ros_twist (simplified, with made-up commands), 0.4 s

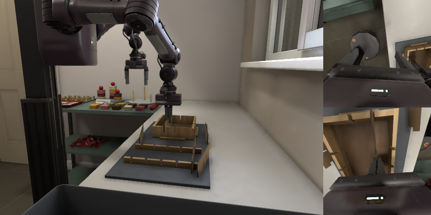R 465 -103 58, 0 0 -100, -96 28 0, 2. L 319 152 210, 0 0 -100, 84 -54 0, 110. Base. Camera 345 -1029 301, 9 98 -19, 100 -9 0

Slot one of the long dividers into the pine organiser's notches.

right_twist: {linear: {x: 0.002, y: -0.001, z: -0.006}, angular: {x: 0.00, y: 0.00, z: 0.00}}
right_gripper: {position: 0.000}
left_twist: {linear: {x: 0.001, y: 0.000, z: 0.000}, angular: {x: 0.00, y: 0.00, z: 0.00}}
left_gripper: {position: 0.110}
cmd_vel: {linear: {x: 0.000, y: 0.000}, angular: {z: 0.000}}
